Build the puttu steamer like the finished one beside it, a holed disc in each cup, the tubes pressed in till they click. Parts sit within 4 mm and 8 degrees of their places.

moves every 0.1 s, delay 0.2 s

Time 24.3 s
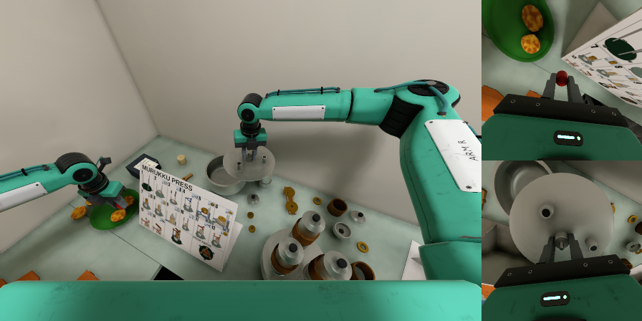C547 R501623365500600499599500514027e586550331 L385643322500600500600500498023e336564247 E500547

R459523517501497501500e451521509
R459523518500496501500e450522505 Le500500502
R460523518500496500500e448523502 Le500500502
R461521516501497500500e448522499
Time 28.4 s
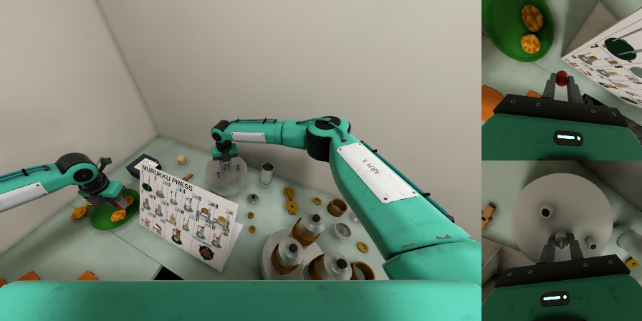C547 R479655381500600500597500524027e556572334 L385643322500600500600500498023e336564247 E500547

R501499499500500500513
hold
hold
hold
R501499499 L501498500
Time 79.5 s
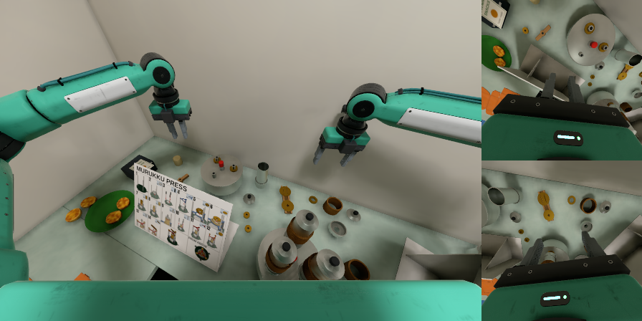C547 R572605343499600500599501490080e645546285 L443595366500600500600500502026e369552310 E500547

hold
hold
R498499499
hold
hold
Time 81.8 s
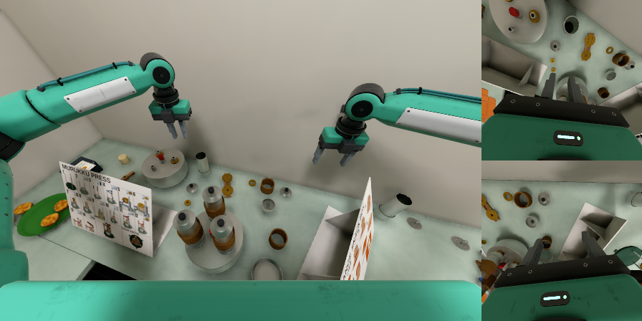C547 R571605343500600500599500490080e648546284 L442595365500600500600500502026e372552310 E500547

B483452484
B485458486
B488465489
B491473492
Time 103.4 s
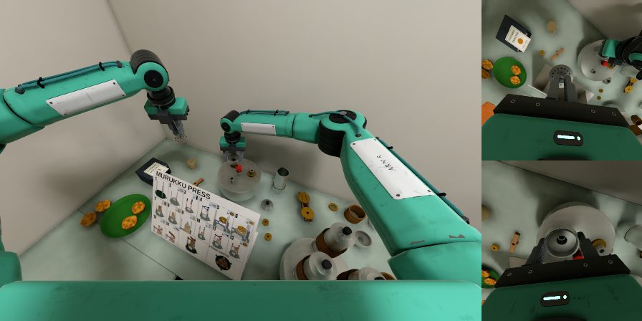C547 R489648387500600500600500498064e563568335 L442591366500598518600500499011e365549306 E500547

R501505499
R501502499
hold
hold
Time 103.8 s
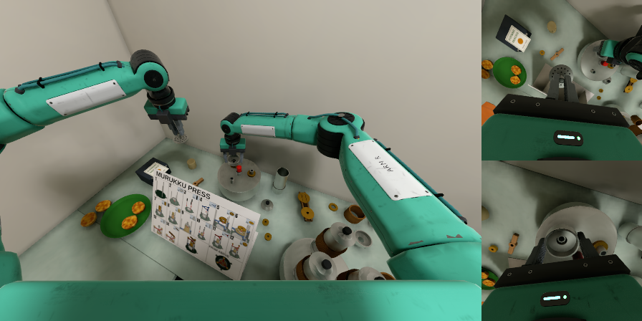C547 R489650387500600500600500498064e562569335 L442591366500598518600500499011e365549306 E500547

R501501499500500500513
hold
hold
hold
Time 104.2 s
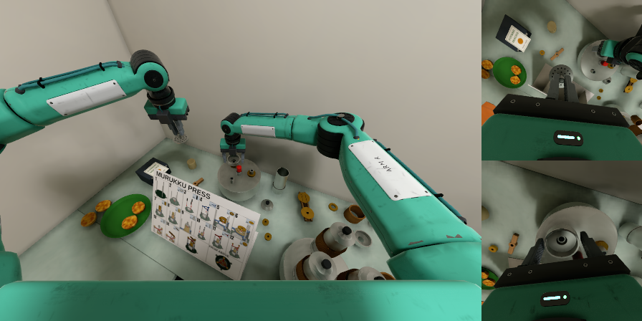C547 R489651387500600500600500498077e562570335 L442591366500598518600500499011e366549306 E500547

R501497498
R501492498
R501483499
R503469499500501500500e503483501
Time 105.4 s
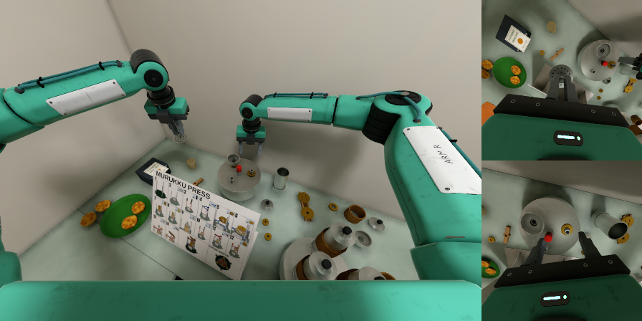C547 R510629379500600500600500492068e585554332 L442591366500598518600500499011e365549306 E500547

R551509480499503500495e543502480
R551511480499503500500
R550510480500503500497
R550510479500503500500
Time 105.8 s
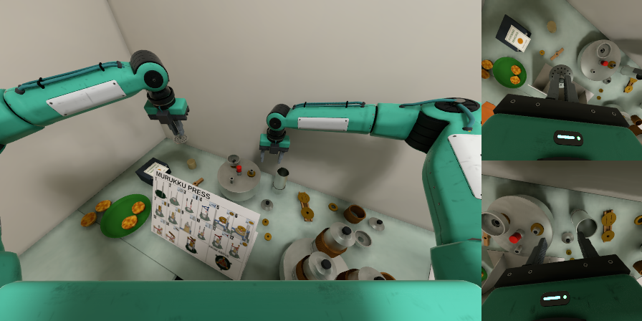C547 R535633369500600500599500487063e612554321 L442591366500598518600500499011e365549306 E500547

R550510479499503500500e536502472
R550510480499503500500
R550509480500503499495
R550510480500503499500
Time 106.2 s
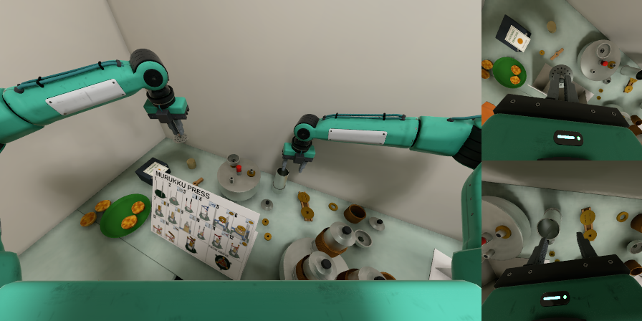C547 R555637362499600500599501483060e625555311 L442591366500598518600500499011e365549306 E500547

R550510480500503500500e529503465
R549510480500503500500
R549511480500503500500
R549513480500503500500
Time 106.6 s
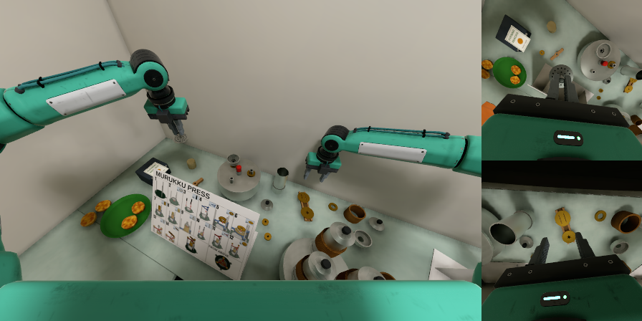C547 R580644352500600500598501478055e643558290 L442592367500598518600500499011e365549306 E500547

R548515481500503499500
R542519483499503499500
R536522486500502500500
R523521490500502500500e504503491
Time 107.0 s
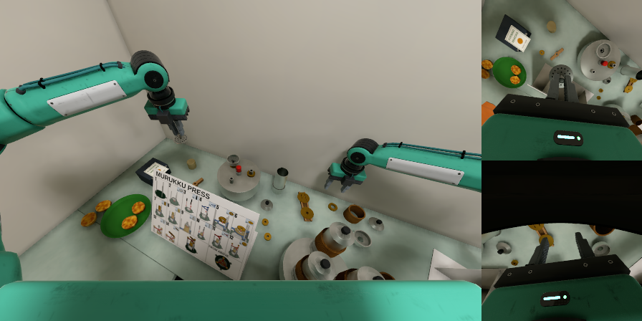C547 R598650345500600500597500474055e651561277 L442592367500598518600500499011e365549306 E500547

R510515495
R502507499 L499499499
hold
hold
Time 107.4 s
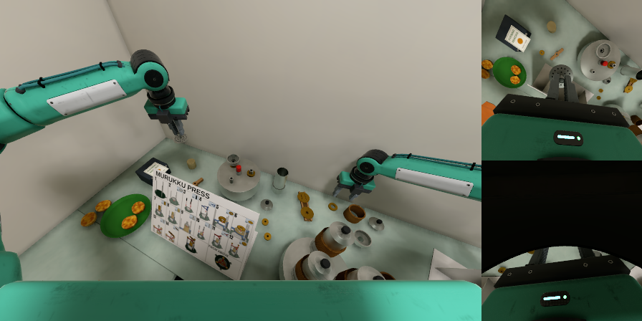C547 R607658342500600500596500472055e653562271 L442591367500598518600500499011e365549306 E500547

hold
hold
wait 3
R497499499
hold
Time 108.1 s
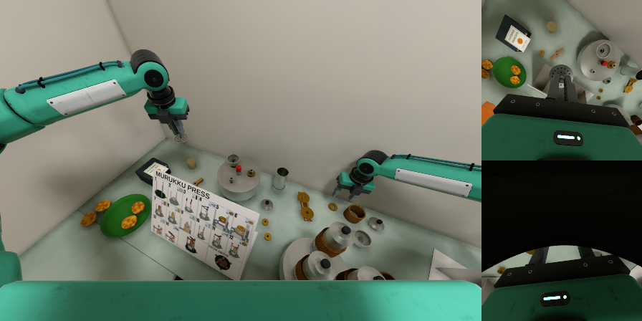C547 R607658342500600500596500472055e653562271 L442591367500598518600500499011e365549306 E500547

hold
hold
R500504499
R500510500
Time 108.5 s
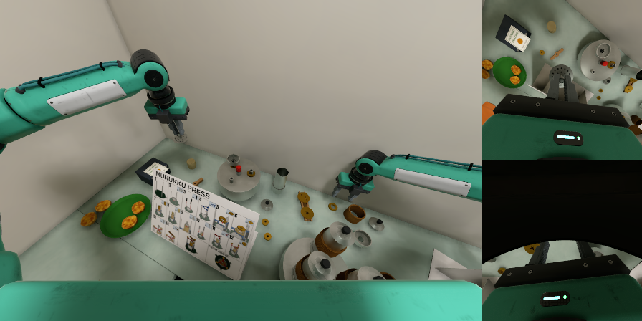C547 R607658342500600500596500472055e653563271 L442591367500598518600500499011e365549306 E500547

R500521500
R500531500
R500536500
R500537500
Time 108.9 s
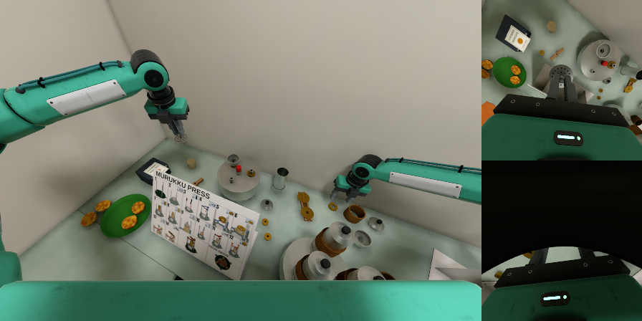C547 R607665342500600500596500472055e652564274 L442591367500598518600500499011e365549306 E500547

R500530500e492510515
R500520499e493505513
R499510499e496504507
R499504499
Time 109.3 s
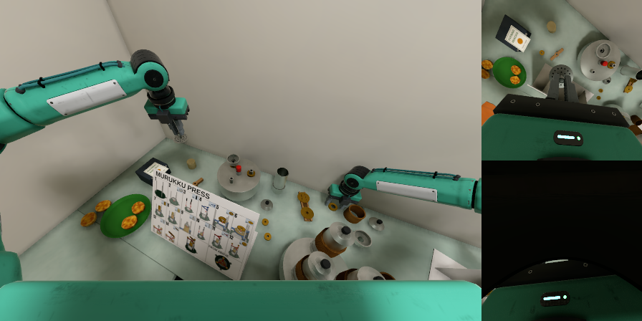C547 R607680343500600499596500472055e649570279 L442591367500598518600500499011e365549306 E500547

hold
hold
hold
R500498499500500500460
R500499499500500500460
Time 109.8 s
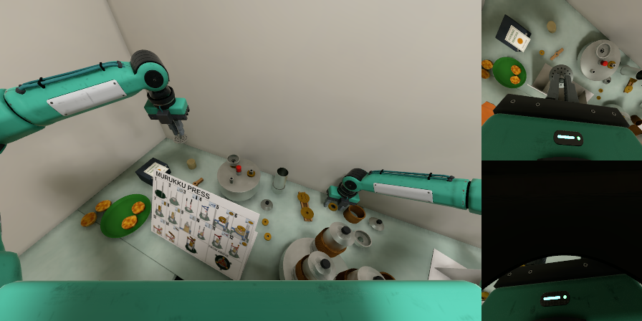C547 R607683343500600500596500472055e648571281 L442591367500598518600500499011e365549306 E500547

R499499499500500500460
R499499499500500500490
R499495499501500500490 L501501500
R500489499501500500490 L504503501
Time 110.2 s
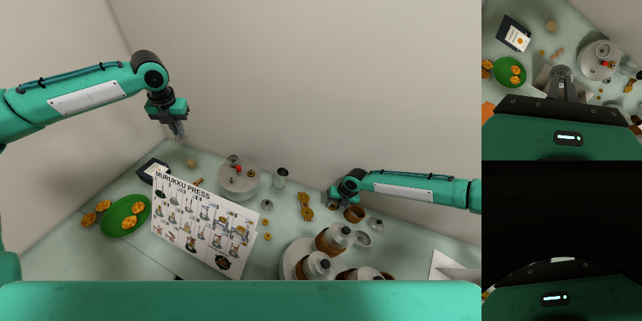C547 R607683343500600499596500472036e648571281 L442591367500598518600500499011e365549306 E500547

R500477499 L509508503
R500464499 L515515506
R500457499 L521521509
R499457499e505486490 L526525511
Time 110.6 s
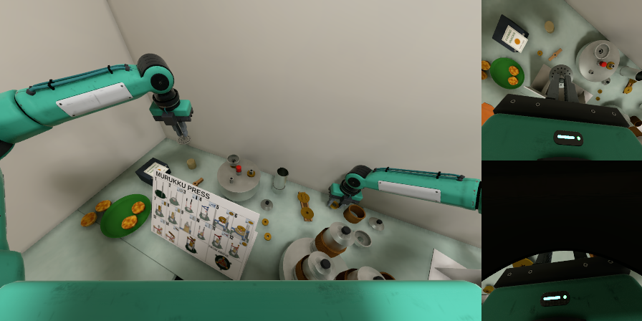C547 R607673343500600501596501472036e651568277 L446596369500598518600500499011e368551309 E500547

R492465499499499500500e502487497 L528526512
R480477500499497500500 L528527512
R467486500500495499500 L528528512
R455490500500494499500 L528528512
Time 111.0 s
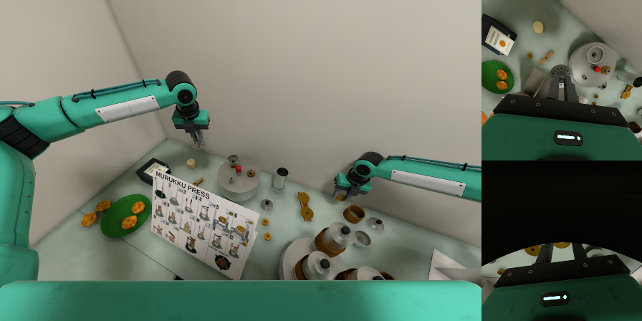C547 R605659343499600500596501473036e652563273 L457606374500598517600500499011e375555316 E500547

R449493500500493500500 L528527512501501499500e527513516
R447494499500493501500e481499535 L528527512e529511515
R447495499500493500500e478498537 L528527512
R446495500500493500500e475500537 L528527512
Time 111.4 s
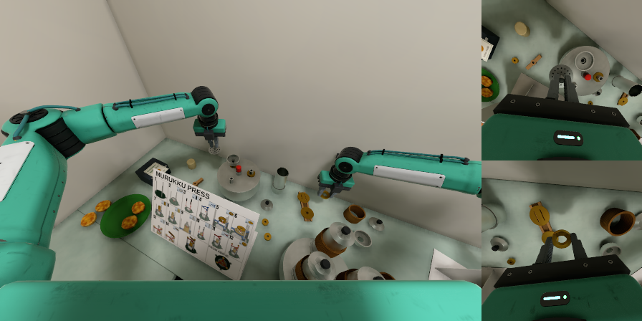C547 R582655343500600500599500484036e646562286 L472620380500598518600500498011e391561325 E500547

R448496500500493500500e474501536 L526525511
R452496499500493500500e473502533 L523521509
R461497499500494500500e477504526 L517516507
R473497499501496501500e484501517 L511509504
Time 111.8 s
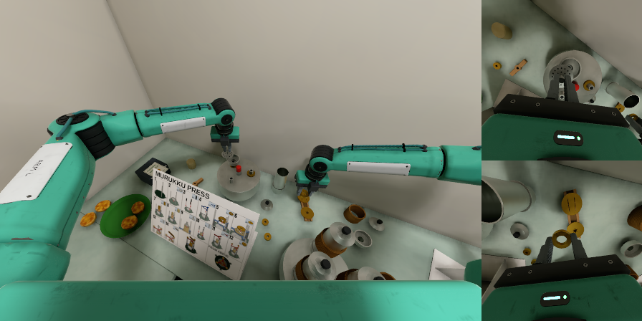C547 R562654343500600500600500493036e637562298 L482630385500598518600500498011e400566329 E500547

R485498499 L506505501
hold
hold
R500499499
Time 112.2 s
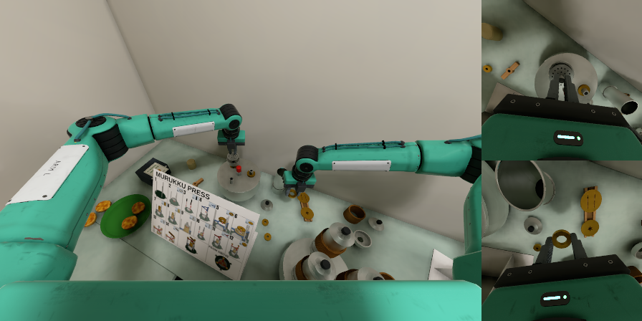C547 R552654343500600500600500498036e630563306 L487636387501598518600500498011e407569331 E500547

hold
hold
hold
L498499499
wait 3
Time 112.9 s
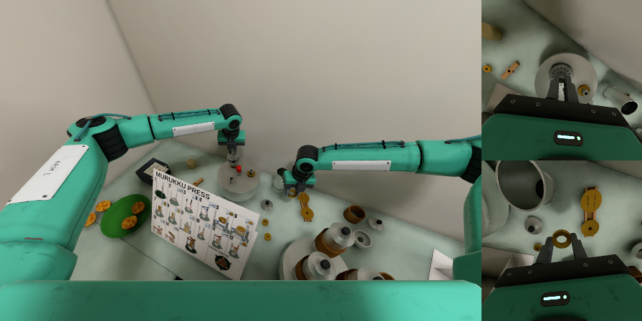C547 R552654343500600500600500498036e630563306 L487636387501598518600500498011e407569331 E500547

hold
hold
L499498499
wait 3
L500505499
L501511500
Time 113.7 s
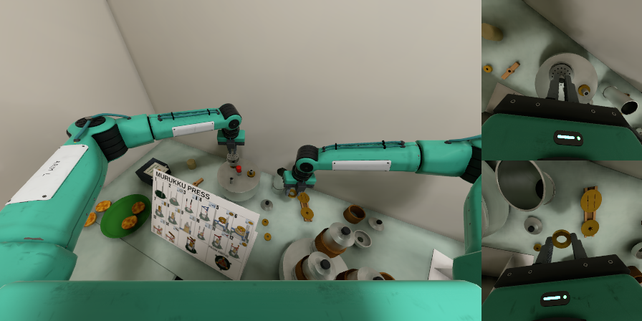C547 R552654343500600500600500498036e630563306 L487635388501598518600500498011e407569331 E500547

L500510500
L500505499
L500503498
L499504498
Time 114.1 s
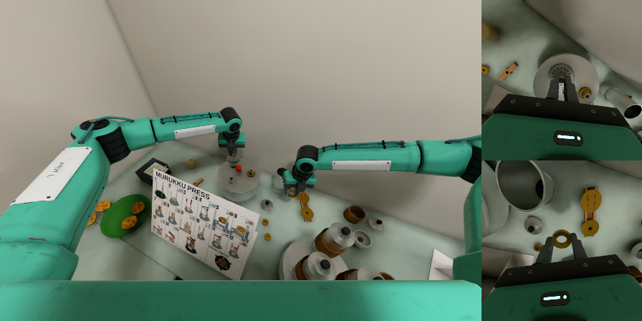C547 R552654343500600500600500498036e630563306 L487639388501598518600500498011e407571331 E500547

L499504499
L499505499
hold
L499500499
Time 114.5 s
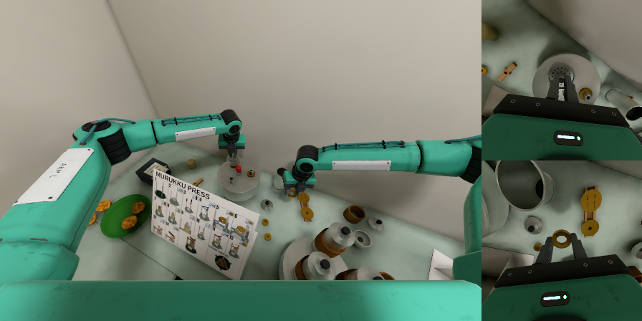C547 R552654343500600500600500498036e630563306 L487642388501598518600500498011e408573331 E500547

hold
hold
L499501499
L499504499
L499505499
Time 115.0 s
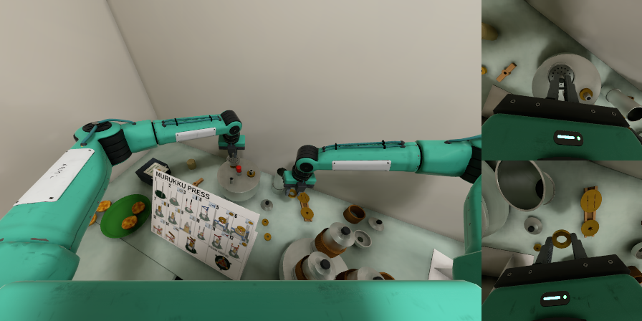C547 R552654343500600500600500498036e630563306 L487642388501598518600500498011e408573331 E500547

L500504499
L500502499
hold
L499501499
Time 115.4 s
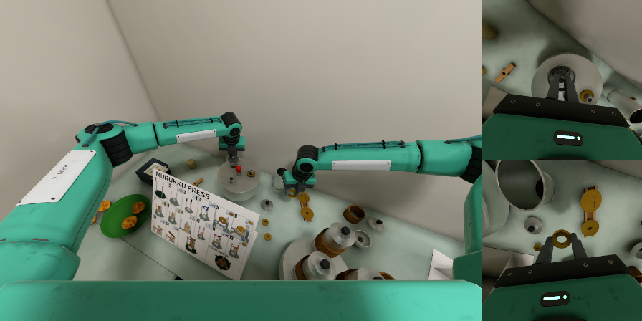C547 R552654343500600500600500498036e630563306 L487644388500598518600500498011e408574331 E500547

hold
L499501499500500500513
hold
hold
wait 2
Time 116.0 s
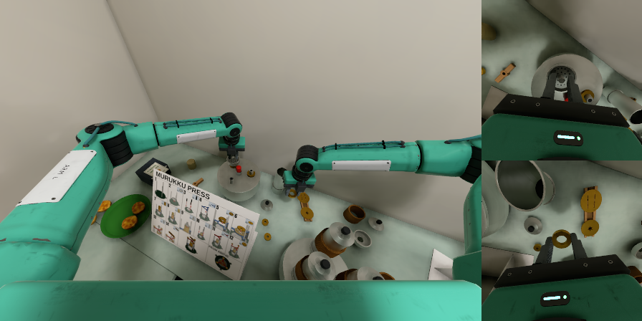C547 R552654343500600500600500498036e630563306 L487644388500598518600500498024e408574331 E500547

R495498500 L499492498
R489498501 L498483498
R480497504 L493471494499499499500
R471495507 L487462487498499500500e486480498
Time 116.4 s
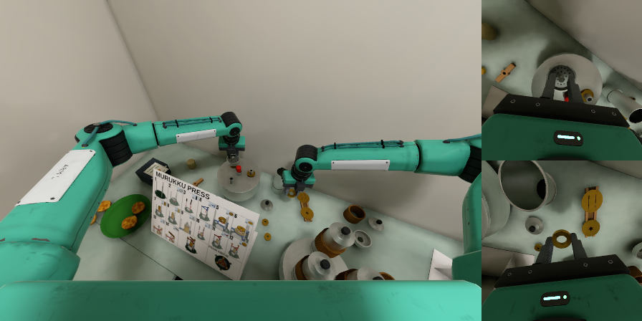C547 R550654343500600500600500498036e629563307 L487642388500598518600500498024e408574330 E500547

R463494509 L479459480497499500500e477479494
R458494510 L473460474496498500500e470480490
R457494510 L469463470496498500500
R457493510e463500523 L469465469496498500503
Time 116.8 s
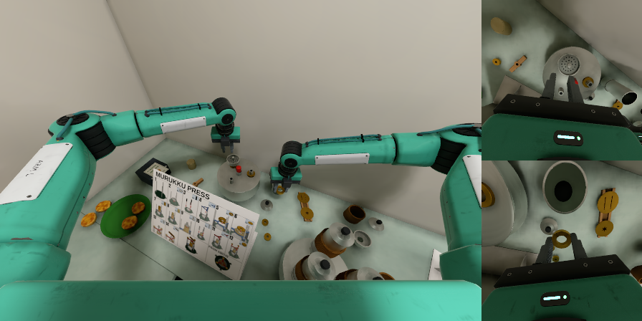C547 R537652347500600500600500498036e620564314 L480627381501599515600499500024e400566329 E500547

R457493510500500500500e460499522 L469466468496498500500
R458494511e459500520 L468467467496498500500
R458494511 L467467468496498500500
R458494510 L467467468496499501500
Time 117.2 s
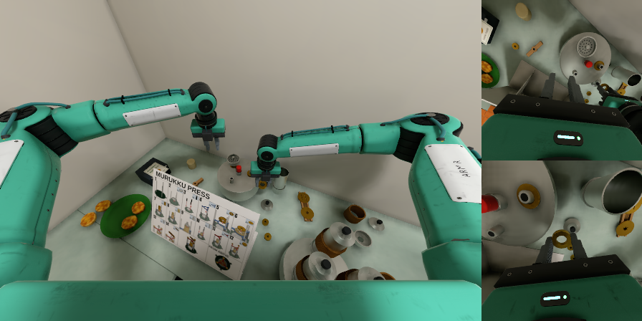C547 R518650352500600500600500498036e604564325 L467611368501599510600499503027e386558322 E500547

R459494510 L468466467496499501500
R460494510 L469467467496498500500
R463494509 L471469469496498500500
R469495507e469500506 L474472472496498500500
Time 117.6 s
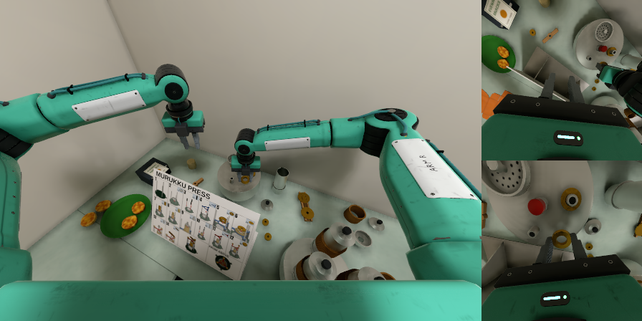C547 R497647358500600500600500498036e583565332 L451595352500600504600499505027e369551309 E500547

R479496505 L481479479
R488497503 L489486487498499501500
R496499501 L496493494
hold
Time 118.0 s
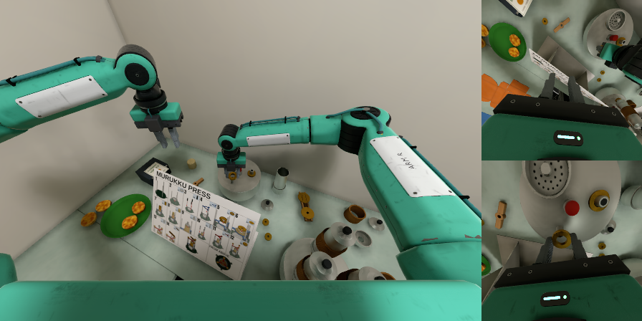C547 R487645361500600500600500498036e573565335 L443585343500600500600499507027e362548302 E500547

hold
hold
hold
L501499498
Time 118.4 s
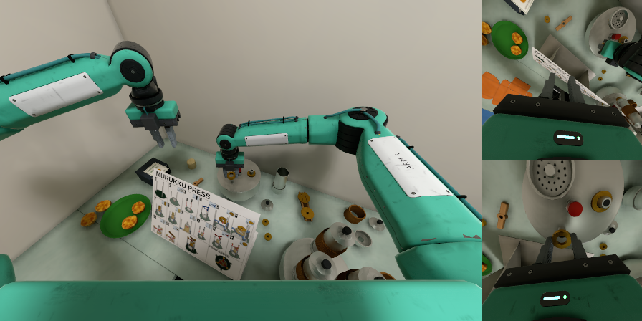C547 R487646361500600500600500498036e573565334 L442585343500600500600500507027e361548301 E500547

R502499499 L502499498
R503499499 L504499498
hold
hold
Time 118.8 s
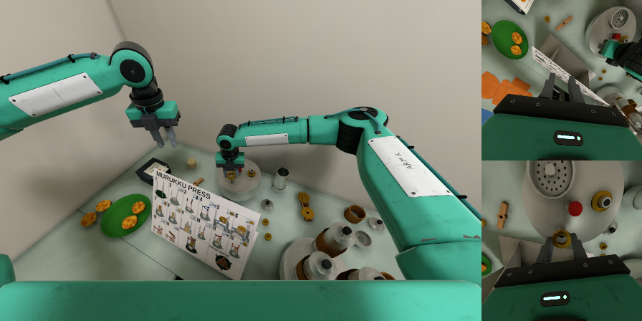C547 R487646361500600500600500498036e573565334 L442585343500600500600500508027e362548301 E500547

hold
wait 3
R501504499
R500509499
R500509499
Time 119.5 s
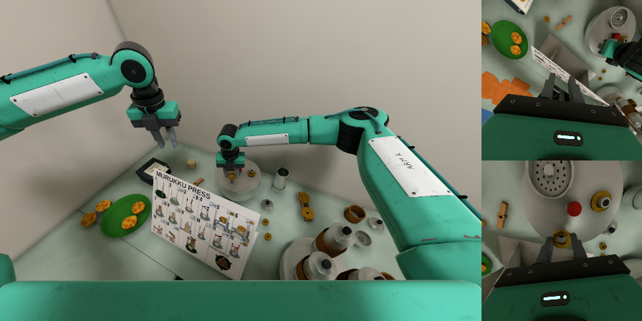C547 R487646361500600500600500498036e573565334 L443585343500600500600500507027e362548302 E500547

R501505499
R501503499
R501504499
R501505499
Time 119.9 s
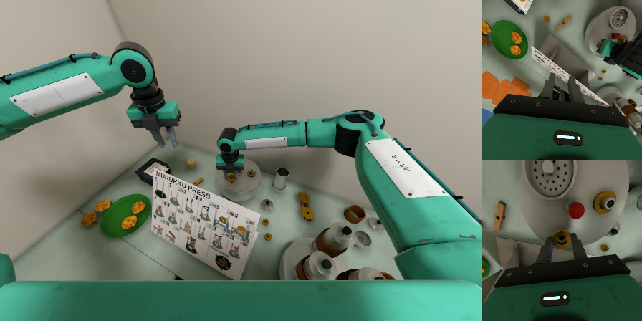C547 R487649361500600500600500498036e573568334 L443585343500600500600500507027e362548302 E500547

R501504499
R501502499
hold
hold
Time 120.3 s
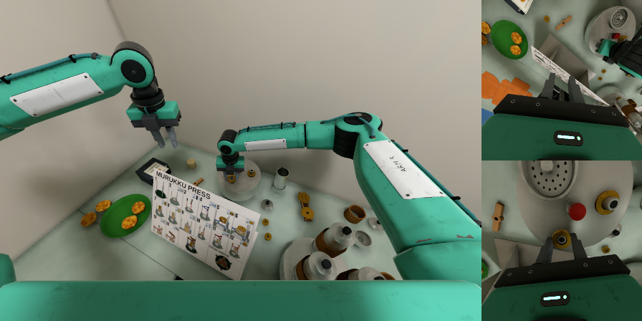C547 R487652361500600500600500498036e572569334 L443585343500600500600500507027e362548302 E500547

hold
R501504499
R501509499499500501500
R501511499
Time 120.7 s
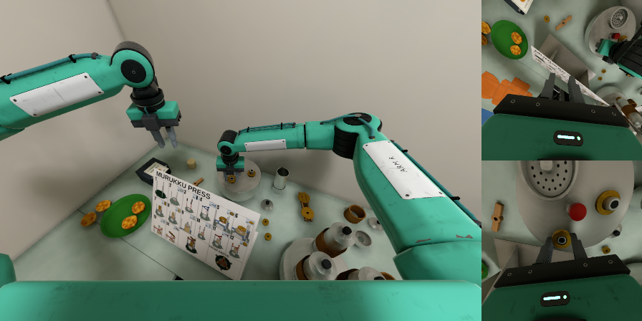C547 R487652361500600500600500498036e572569334 L443585343500600500600500507027e362548302 E500547

R501509499500500500500
R501505498
hold
hold
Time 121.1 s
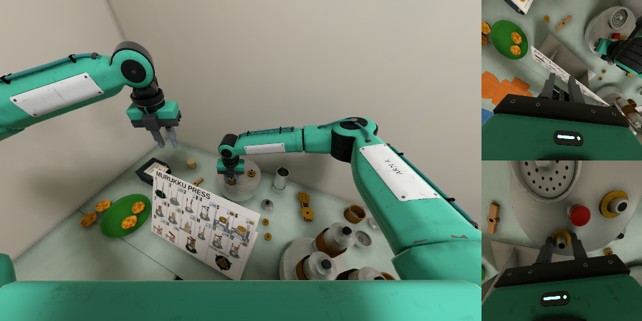C547 R487657361499600499600501498036e572572334 L443585343500600500600500507027e362548302 E500547

hold
R501501499500500500516
hold
hold
hold
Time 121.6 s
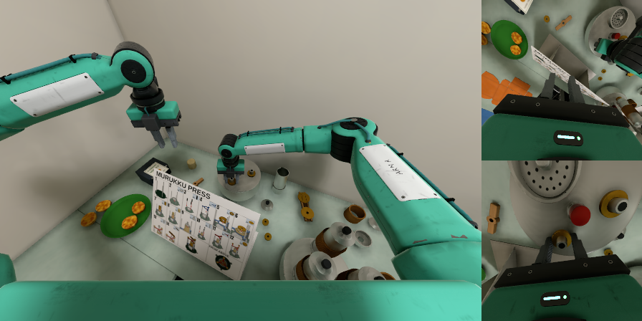C547 R487657361499600499600501498048e572572334 L443585343500600500600500507027e362548302 E500547

R501496499
R501490499e499492501
R502478499
R503466498500501500500 L501499498
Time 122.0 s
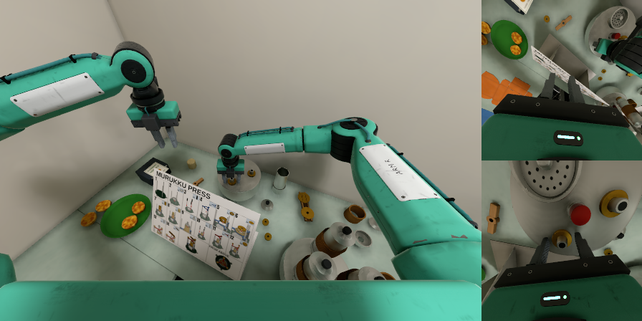C547 R487655361500600499600500498052e572571334 L443585343500600500600500507027e362548302 E500547

R512459497500502500507
R526460497500502500500
R537463496500503500506e535477493 Le501500501
R542467495500504500500e538476490
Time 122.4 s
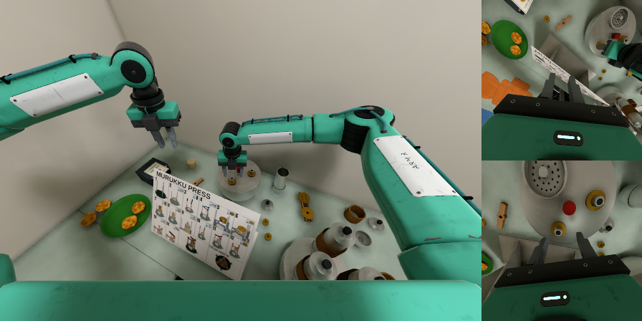C547 R491641360500600499600500496059e576564334 L443585343500600500600500507027e362548302 E500547

R545470494500503500507
R546471494500503500500
R547472494500504499506
R547473494500504499500
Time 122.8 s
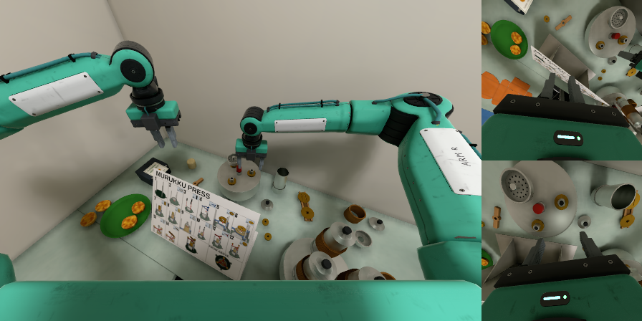C547 R509627358499600500600501491072e593554329 L443585343500600500600500507027e362547301 E500547

R547474494500503500500e539488477
R547474494500503500500e537487475
R546474494500503499500e533489475
R543476494499503499500e530491475
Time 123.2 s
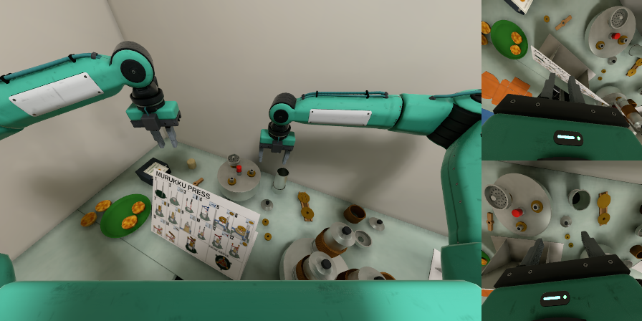C547 R530615356499600500599501486078e612548320 L442585343500600500600500507027e361548301 E500547

R534480495499503500503e524495479
R523486497
R512492498500501499500
R504497499
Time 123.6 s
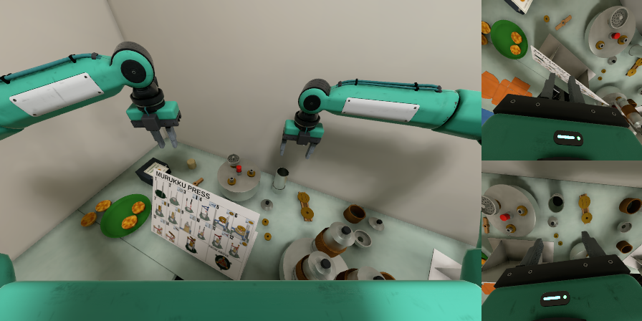C547 R547606354499600500598501482081e626544308 L442585343500600500600500507027e361548302 E500547

hold
hold
hold
hold
